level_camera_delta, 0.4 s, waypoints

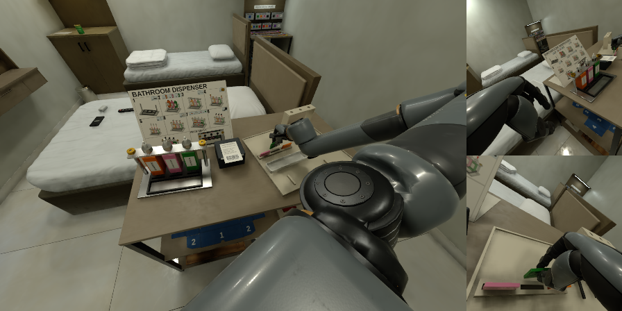R 201 506 540, -7 99 13, 4 -13 99, 0, tips 15 38 123, 24 53 125, 6 44 69, -13 41 61. L -629 261 150, 34 94 6, -15 12 -98, 12, tips 17 -26 124, 25 -67 125, 6 -44 75, -13 -40 66. Base. Head -38 48. Camera 566, 0 74 67, 100 0 0

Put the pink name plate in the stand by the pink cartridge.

R481508529491501496500t503512496i499487495m500500496r500501496 L500502502499500500501t501500500i500501500m500500500r500500500 B500500501
